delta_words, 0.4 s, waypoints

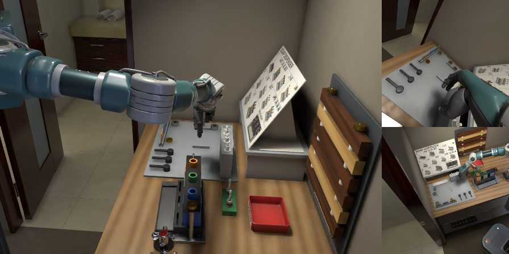R 42 575 1056, 0 100 0, -5 0 100, 38, tips 15 20 124, 24 74 126, 6 74 125, -10 40 66, -22 39 60. Base. Camera 750, 1 47 88, 100 -2 0

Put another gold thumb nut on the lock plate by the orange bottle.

R left 63 down 45 away 124 cw 14t501500500i500500500m500499500r500500500l500500499
